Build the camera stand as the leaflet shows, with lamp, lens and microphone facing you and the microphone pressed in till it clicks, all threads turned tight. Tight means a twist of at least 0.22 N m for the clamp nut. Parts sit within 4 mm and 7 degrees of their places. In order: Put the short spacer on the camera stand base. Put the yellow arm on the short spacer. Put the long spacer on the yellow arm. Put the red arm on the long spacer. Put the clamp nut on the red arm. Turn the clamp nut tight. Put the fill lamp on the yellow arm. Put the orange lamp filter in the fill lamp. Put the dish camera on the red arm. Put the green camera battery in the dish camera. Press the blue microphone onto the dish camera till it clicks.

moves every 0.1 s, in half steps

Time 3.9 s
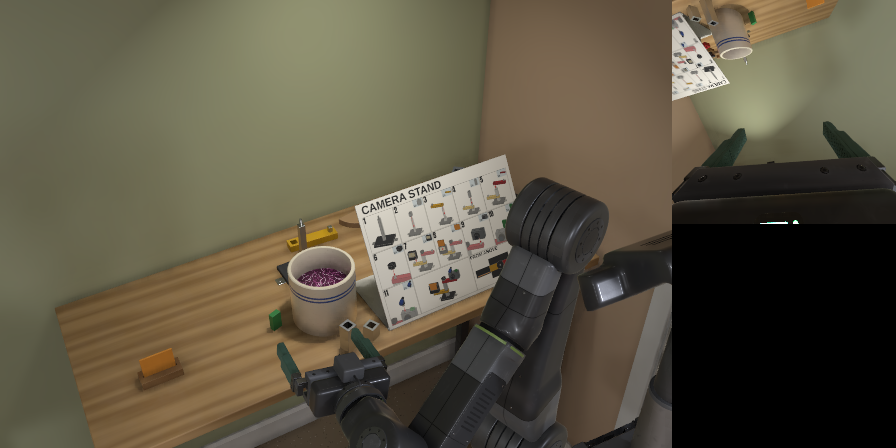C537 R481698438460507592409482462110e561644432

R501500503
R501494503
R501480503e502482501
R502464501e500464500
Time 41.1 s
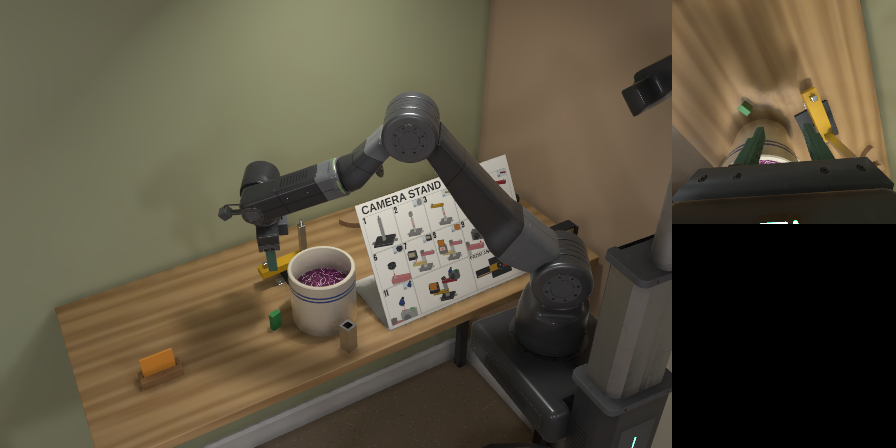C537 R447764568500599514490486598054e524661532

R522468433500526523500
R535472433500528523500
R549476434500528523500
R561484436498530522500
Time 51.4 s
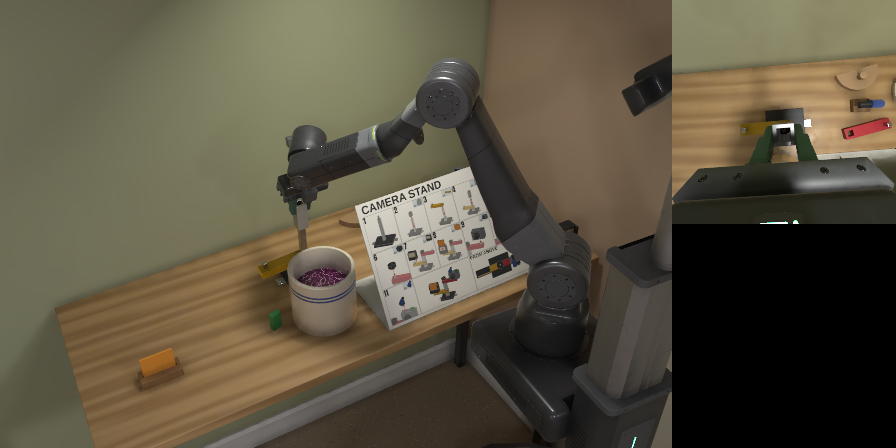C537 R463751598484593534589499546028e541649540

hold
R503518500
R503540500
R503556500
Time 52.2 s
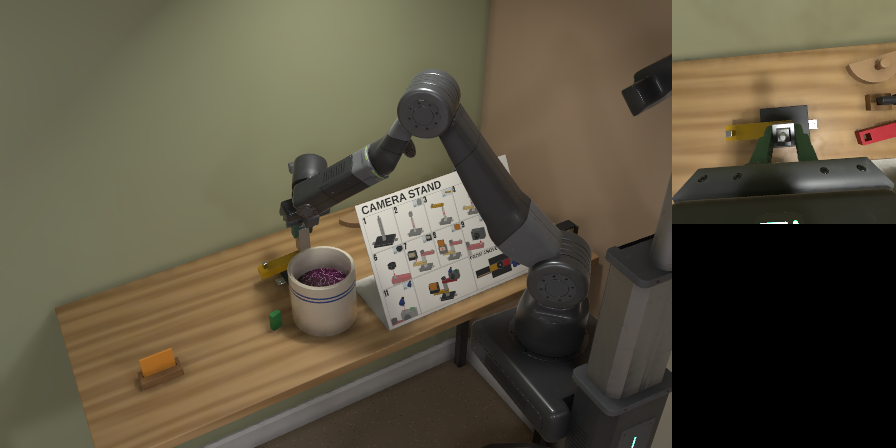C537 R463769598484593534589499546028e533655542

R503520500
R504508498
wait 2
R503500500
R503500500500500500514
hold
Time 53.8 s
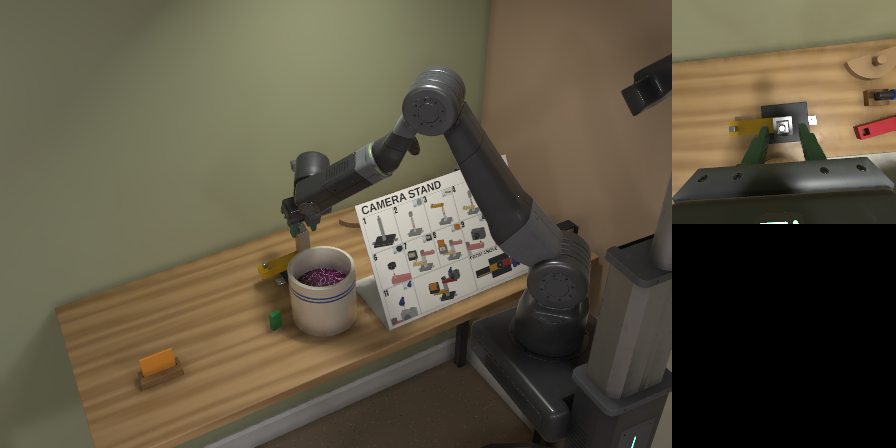C537 R464764596483593533590501544042e535653541

R526432480486522512500
R532448498483528515500
R538468513482530514500
R544488528481530511500
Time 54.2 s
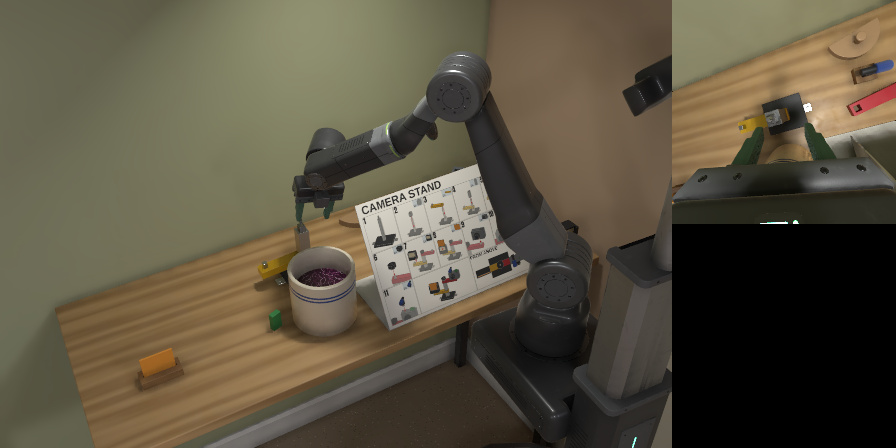C537 R470755596479594526596514526058e546646540

R548502536481530511500
R549514539483532509500
R550520537481532508500
R552526534481532508500
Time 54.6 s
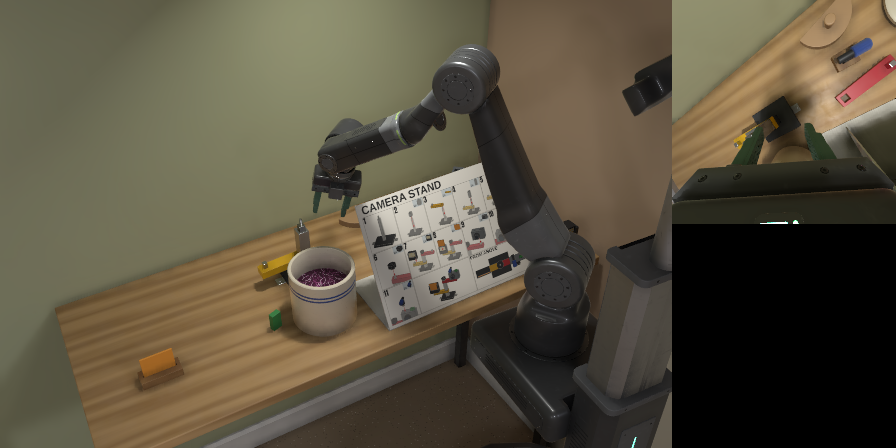C537 R482758605477596516597524497058e550645546

R555528533482532506500
R556530529481532505500
R557532528481532505500
R560532524479532504500
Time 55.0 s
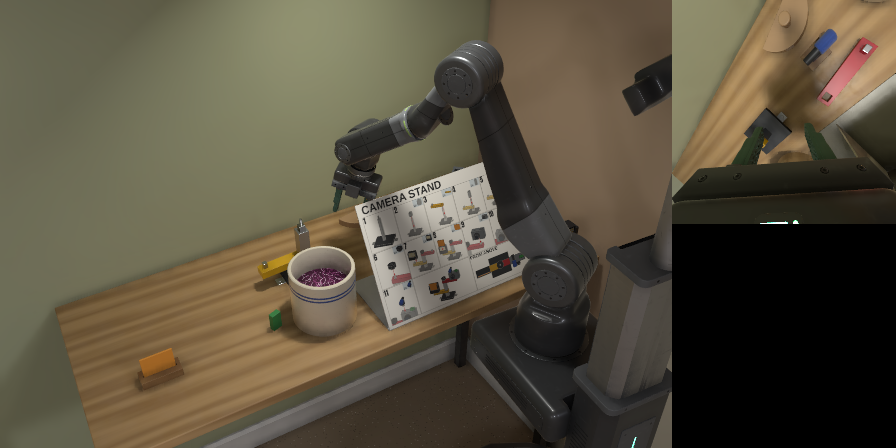C537 R492764610476597509593525473058e552646553

R561532520479530504500
R561532520479530504500
R559532519478530503500
R558532518478528503500
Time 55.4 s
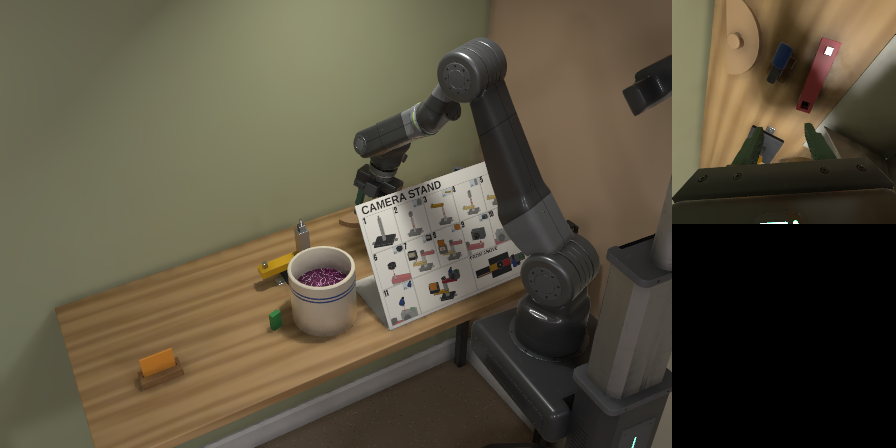C537 R506773616474597497582520446058e555648561

R558532518476528501500
R556532513473528502500
R551532513473526502500
R547530509475524503500
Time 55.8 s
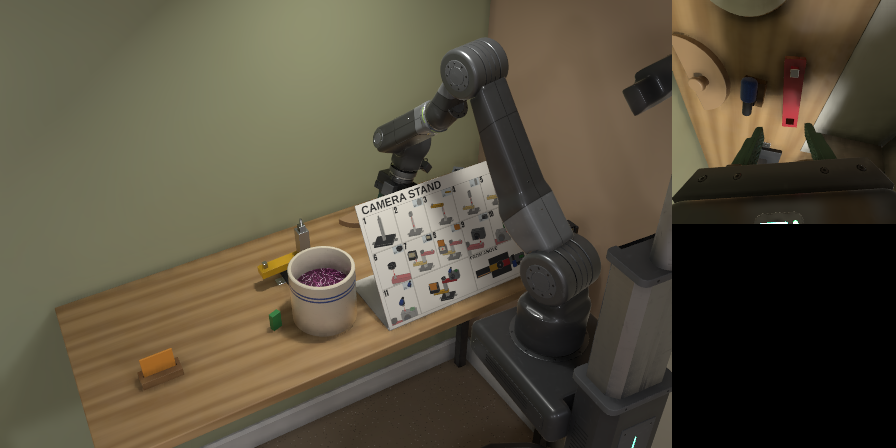C537 R517780619471594484568509428058e558653572

R539530505476520501500
R526530503482514501500
R511528499489510501500
R502516497494504501500
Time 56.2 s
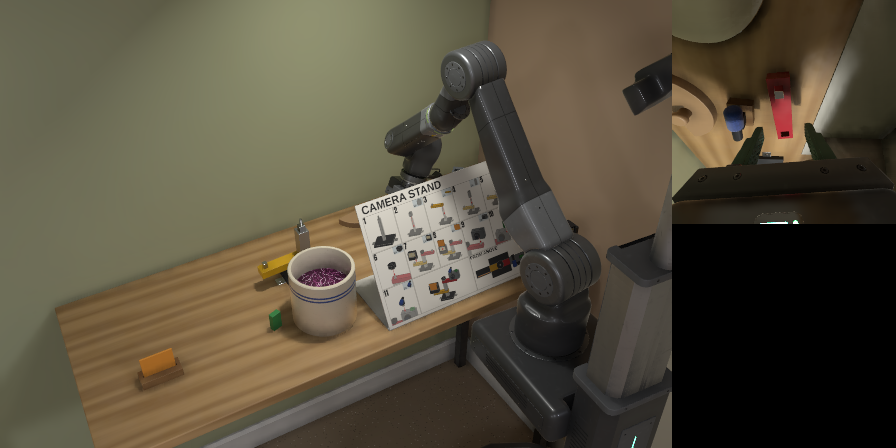C537 R522786620468592476561500421058e559657580

hold
R503500500500500500500
hold
R501498498
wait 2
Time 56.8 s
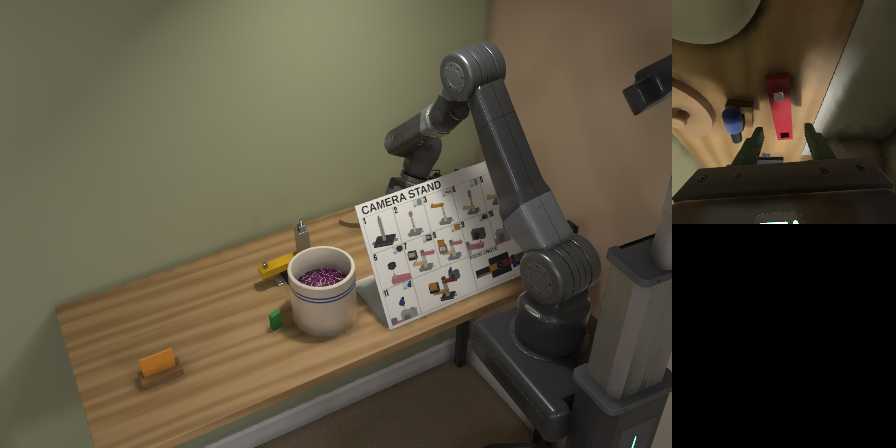C537 R522787620468591475561500420058e559658581

hold
R494516495
R487534490
R483542489
R484540488
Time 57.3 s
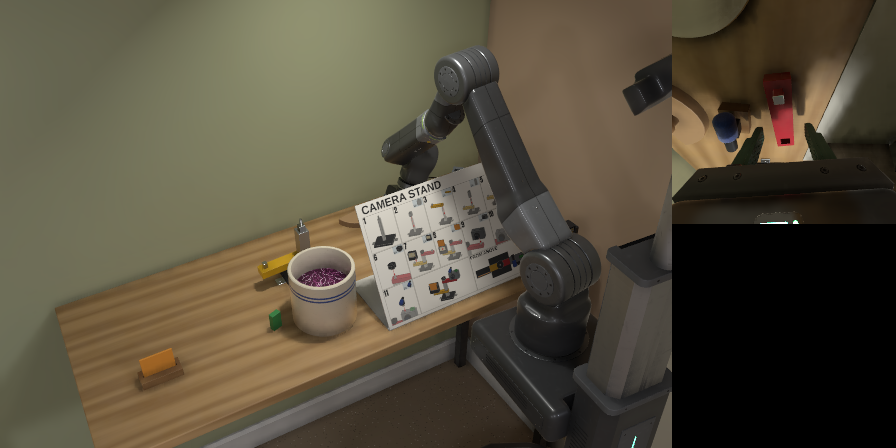C537 R519793618468591475561500421058e555662583

R489532488
R493524492
R498512496
hold
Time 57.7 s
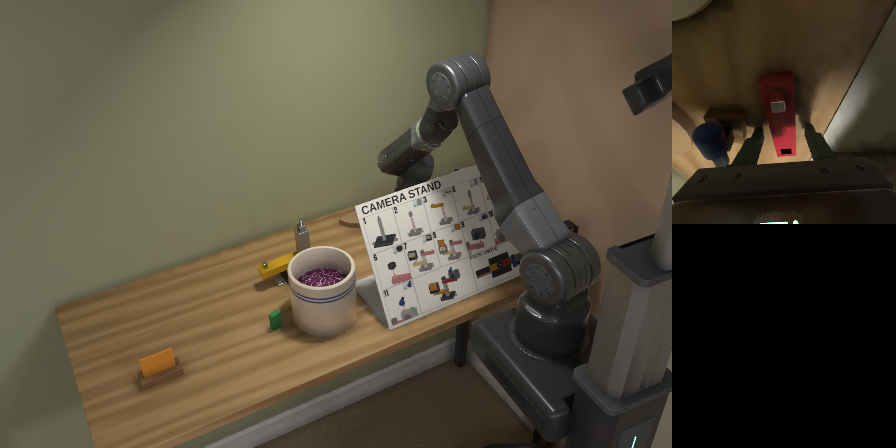C537 R517798617468591475561500421058e552665585

hold
R501498498500500500460
R501498498500500500460
R501498498500498500460
hold
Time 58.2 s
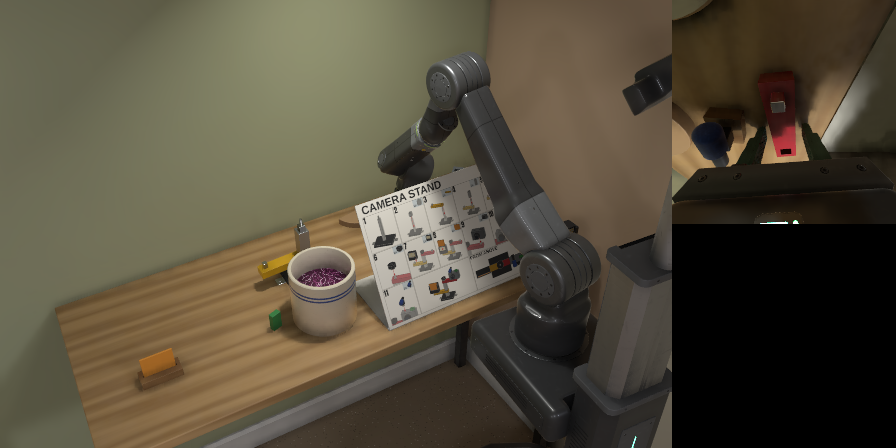C537 R517798617468591475561500421049e552665585

R501498498500500500460
R501498498500500500468
hold
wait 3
R498474499502502501500
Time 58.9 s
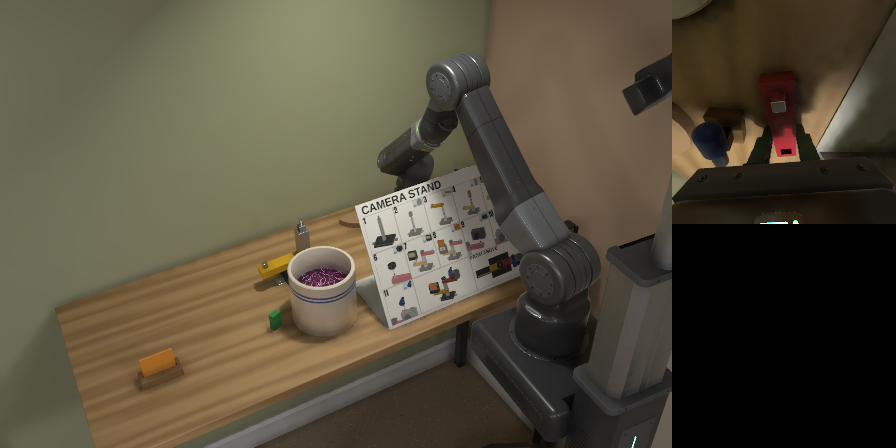C537 R517798617468591475561499421031e552665585

R492448497
R475428493504504501500
R456422488507508501500
R443420485507510501500
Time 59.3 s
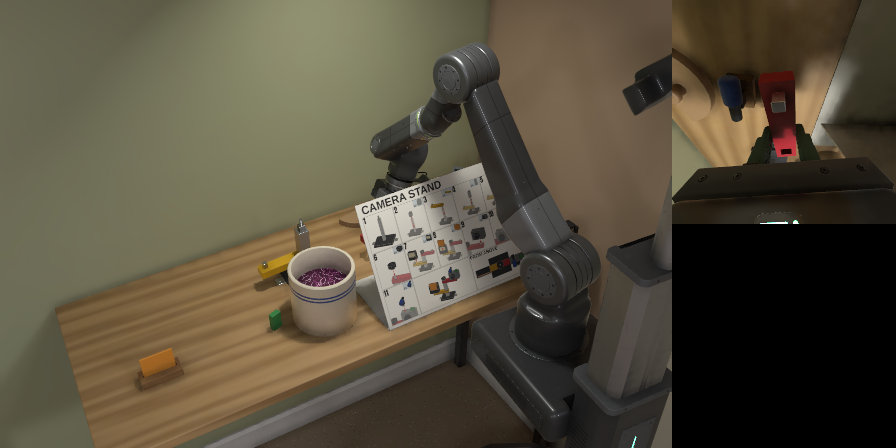C537 R510783615467592480557503418031e554656576

R437422483504510501500
R434424481504510501500
R432428479502508501500
R431428478499508502500
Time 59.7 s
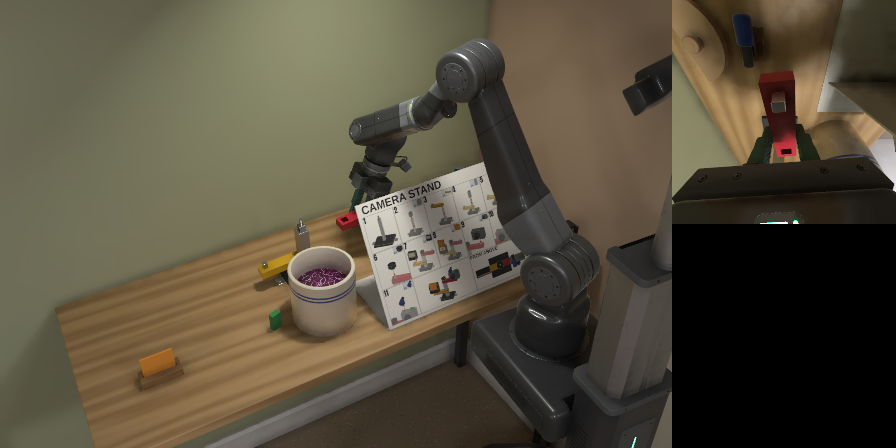C537 R495767611465592484552505414031e554650564

R431430478499508502500
R430432475499506502500
R430438473496506502500
R434454473494506501500
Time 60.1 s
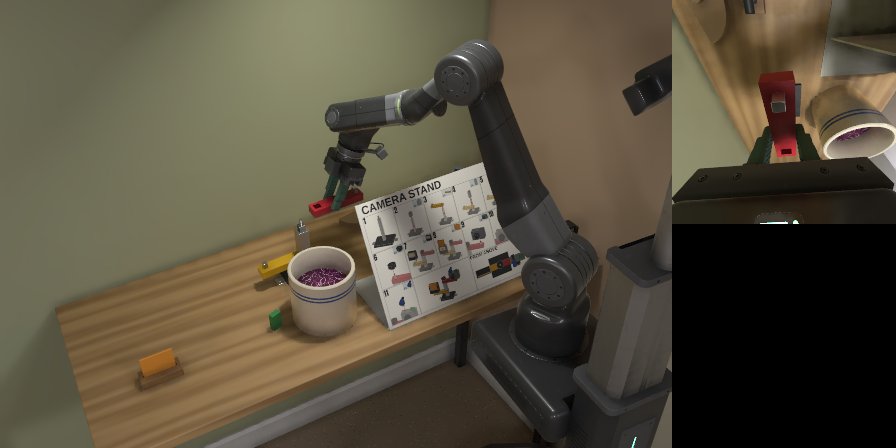C537 R480753606464592484547503412031e553648557

R440472476493504499500
R458492482
R477508487497502500500
R492508494
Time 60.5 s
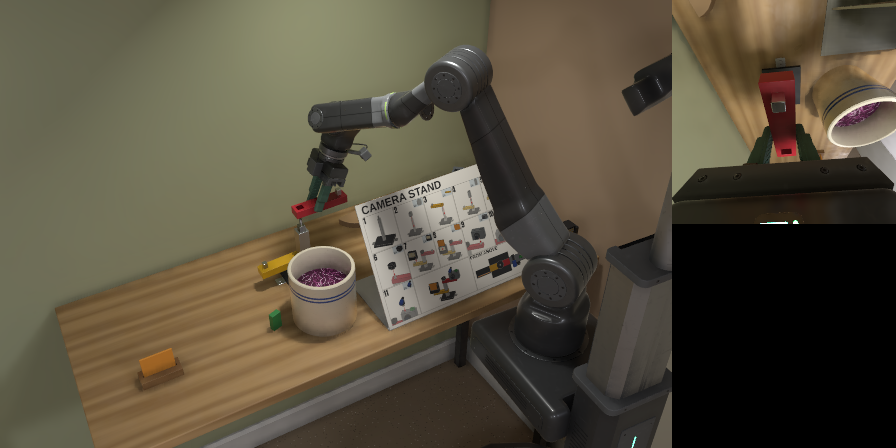C537 R471753602464592482545500411031e548650556

hold
hold
R504498498
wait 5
R503516500
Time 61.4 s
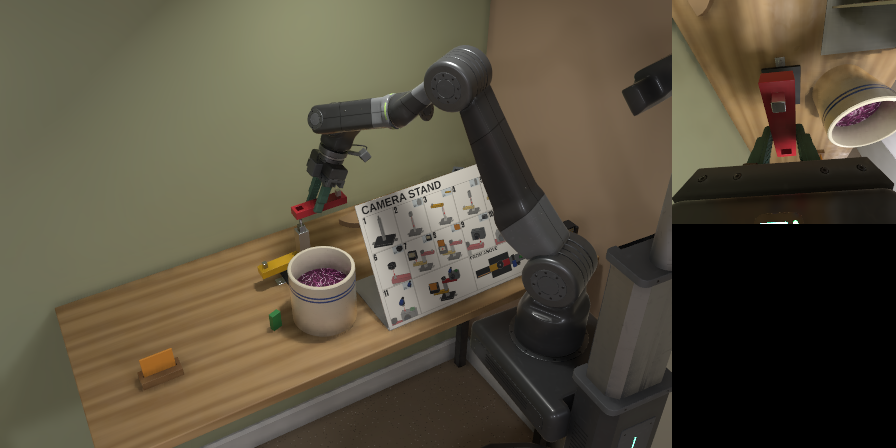C537 R471753602464592482545500411031e548650556

R504536498
R502536497
R502522497
R504514498
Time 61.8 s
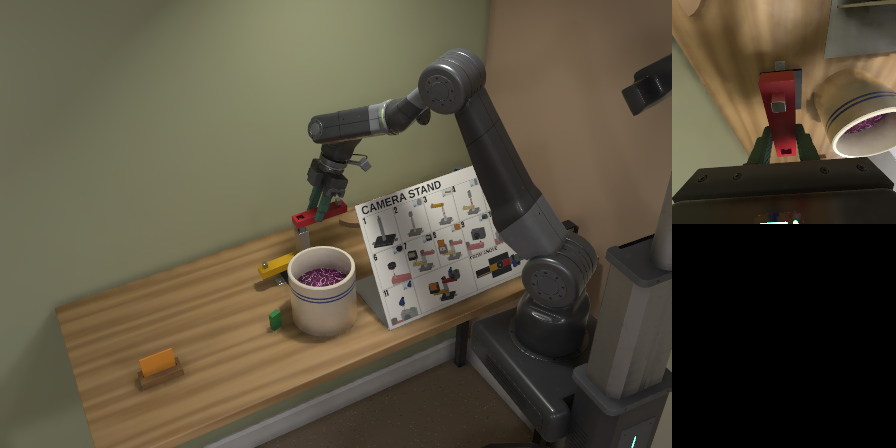C537 R471760602464592482545500411031e545652557

R503510500
R503504500
hold
hold
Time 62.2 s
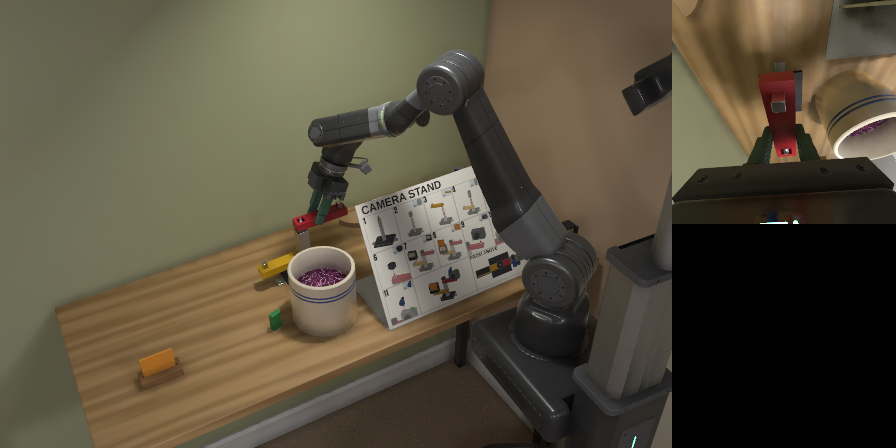C537 R471761602464592482545500411031e545653558

hold
R503504500
R503510500
R503512500
R503510500
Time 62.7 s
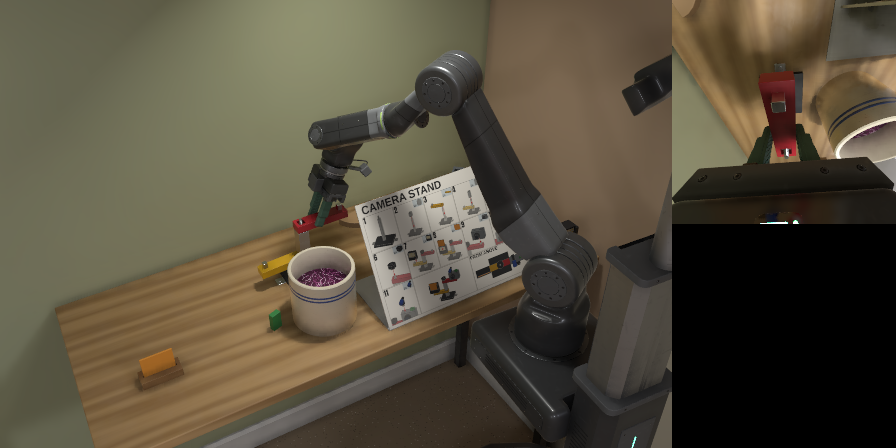C537 R471763602464592482545500411031e544653559

hold
hold
hold
R501502498500500500515
hold
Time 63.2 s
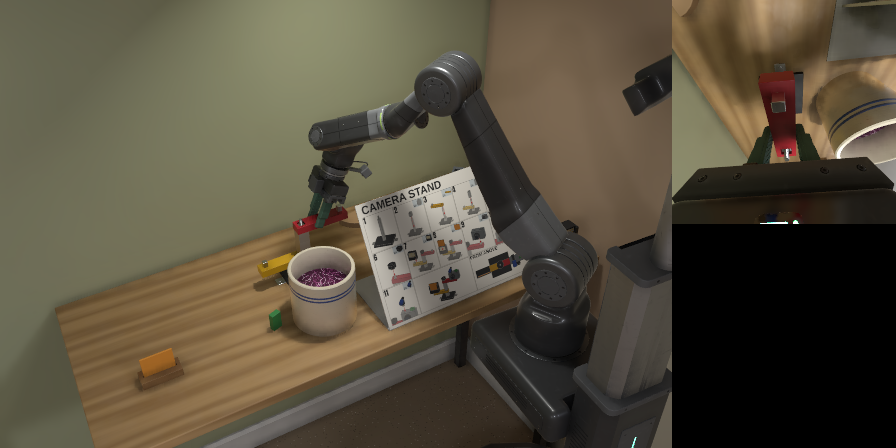C537 R471764602464591481545500411031e543654559

hold
hold
R504496498
hold
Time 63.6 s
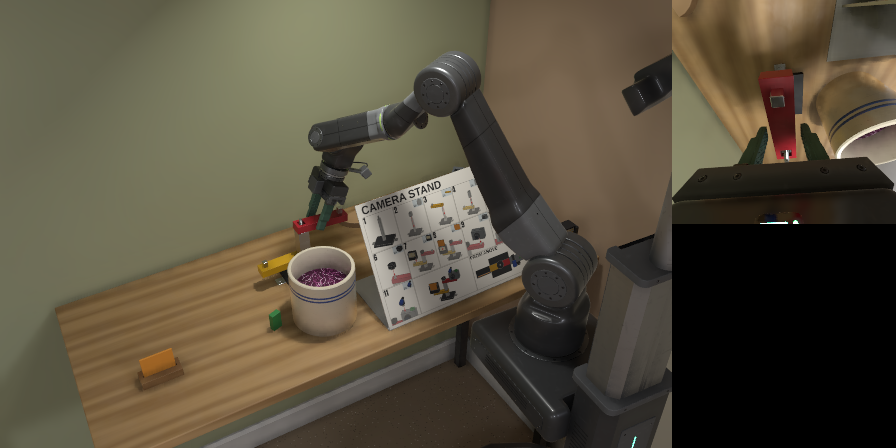C537 R471764602464591481545500411046e543654559

hold
hold
R513476506503500500517
R530458514504498498500
R560458527510498497500
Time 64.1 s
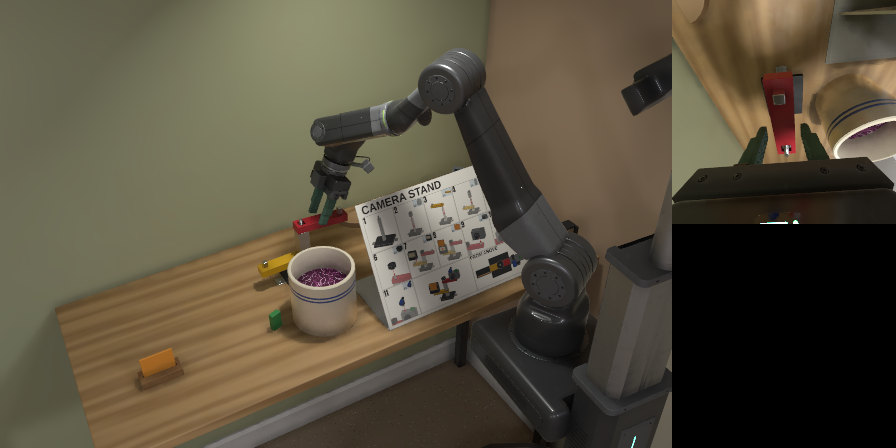C537 R473761603464592483545501411046e546651558

R583474540517498495500
R594488546519498492500
R597498549519498492500
R600502548519496492500
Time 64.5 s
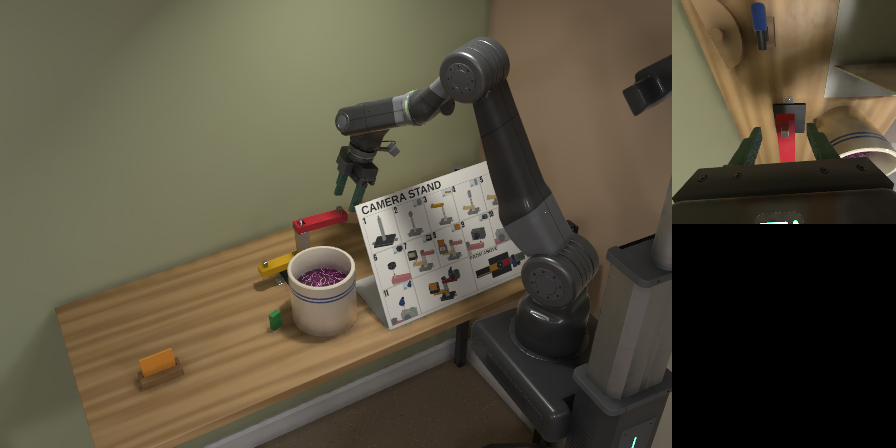C537 R493757613469595494547510413063e556646557

R602502548517496491500
R602504548516496490500
R600506548515496491500
R601506547513496490500
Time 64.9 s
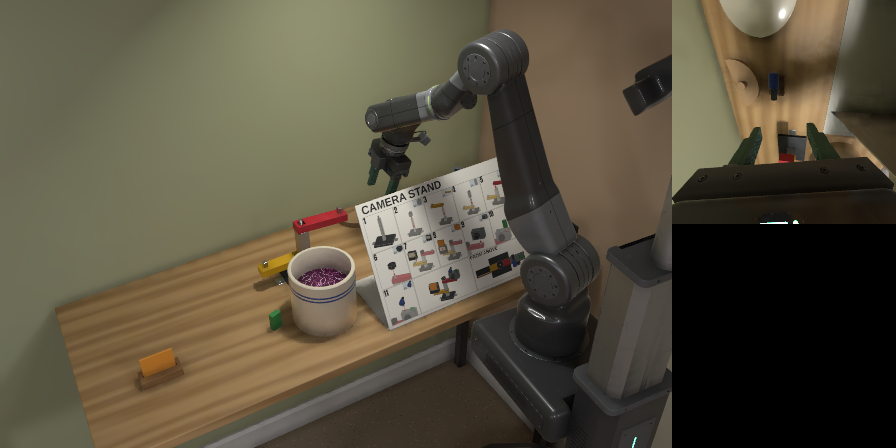C537 R514758624475597505551517416063e564643558

R601506547512496489500
R599506545512496489500
R600508544512494489500
R602506545509494489500
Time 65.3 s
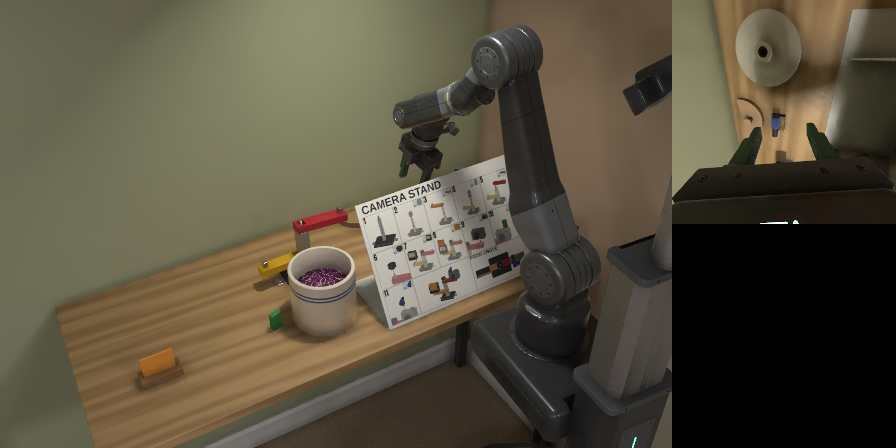C537 R536760635482598512556520420063e571642561

R602506542507496488500
R600508544507496488500
R600508544507494488500
R602506542504494488500
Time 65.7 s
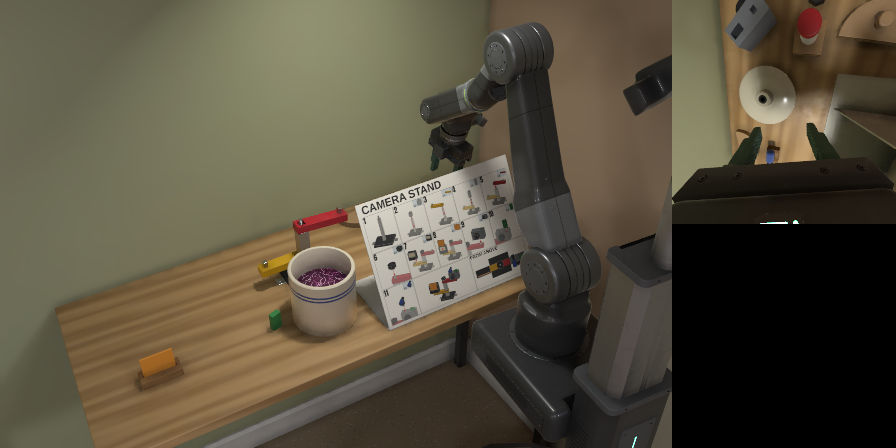C537 R558761645489598516561519423063e577643566

R600506541504494488500
R600508541503494487500
R600510541501494486500
R599516540501494486500
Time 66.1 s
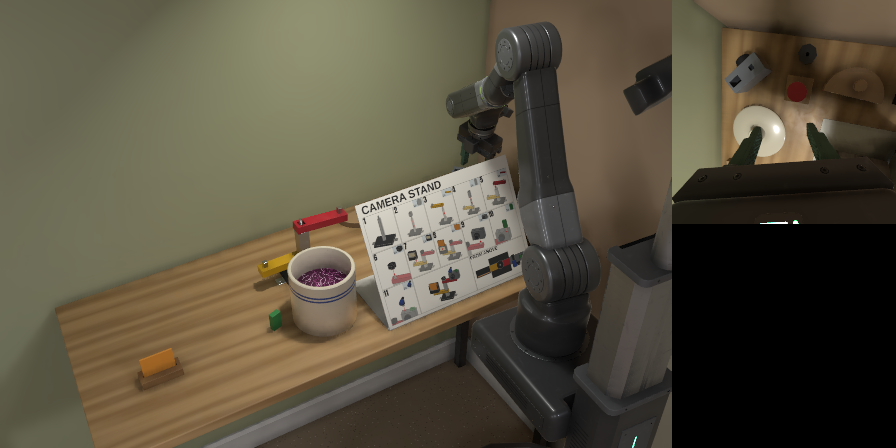C537 R580763654498598517566515426063e583646573

R595528537500494487500
R588544534497494488500
R581558526496494486500
R566568517494492488500
